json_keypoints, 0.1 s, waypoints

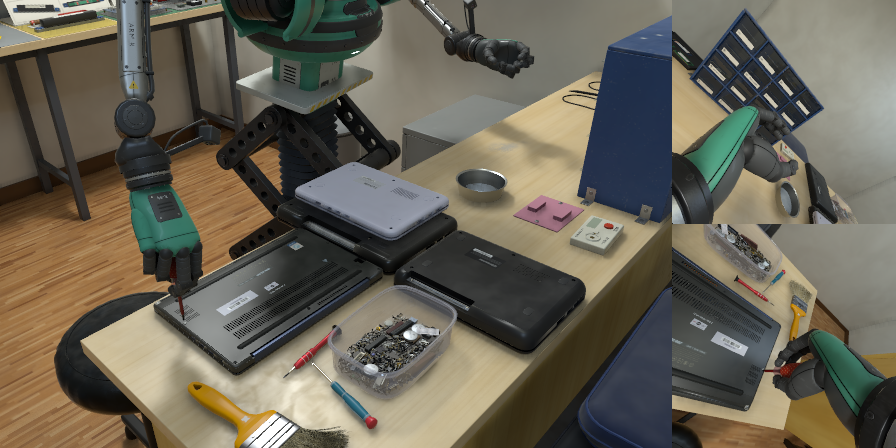R 205 -647 93, -20 -6 -98, 93 -33 -17, 10, tips 16 32 124, 24 58 125, 6 56 125, -10 43 56, -22 42 51. L 363 211 207, 37 -93 -2, -93 -36 -3, 42, tips 15 -18 124, 23 -75 126, 6 -75 125, -10 -40 66, -21 -39 60. Base. Camera 765 -1092 584, -47 72 -51, 84 54 -2
{"right": {"points": [228.7, -639.9, 210.3, 190.8, -642.2, 95.5, 218.4, -652.1, 90.4], "thumb": [15.8, 32.3, 124.0], "index": [23.9, 58.3, 125.3], "middle": [6.0, 55.9, 124.8], "ring": [-9.8, 43.5, 55.8], "little": [-21.6, 42.3, 50.5]}, "left": {"points": [319.3, 322.7, 209.3, 334.4, 199.8, 205.7, 391.9, 222.3, 207.7], "thumb": [14.5, -18.1, 124.5], "index": [23.2, -74.8, 125.6], "middle": [5.9, -74.9, 125.4], "ring": [-10.2, -40.4, 66.1], "little": [-21.4, -38.8, 59.6]}, "base": [0.0, 0.0, 0.000]}

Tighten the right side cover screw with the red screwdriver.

{"right": {"points": [228.3, -637.8, 214.5, 194.9, -645.2, 99.0, 214.6, -650.0, 95.4], "thumb": [18.2, 48.5, 118.8], "index": [21.6, 48.2, 121.3], "middle": [6.1, 53.9, 123.6], "ring": [-9.9, 43.6, 55.7], "little": [-21.2, 42.4, 50.5]}, "left": {"points": [319.2, 322.3, 208.9, 334.2, 199.3, 205.4, 391.9, 221.9, 207.4], "thumb": [14.6, -18.2, 124.5], "index": [23.2, -74.9, 125.5], "middle": [5.9, -75.0, 125.4], "ring": [-10.2, -40.5, 65.6], "little": [-21.1, -38.8, 59.6]}, "base": [0.1, 0.7, -0.001]}
